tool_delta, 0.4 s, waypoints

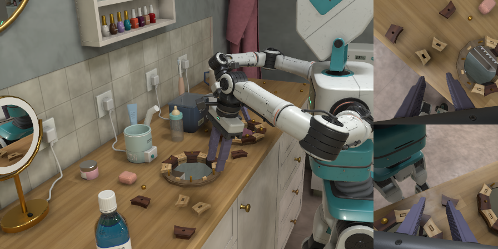R 183 595 1419, 29 77 -57, -88 -1 -47, 47. L 59 572 1045, -21 97 9, -38 -17 91, 47. Base. Camera 715, -2 39 92, 100 5 0

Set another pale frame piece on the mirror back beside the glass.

R496456478501500500500 L542483561517502469500 B500500500
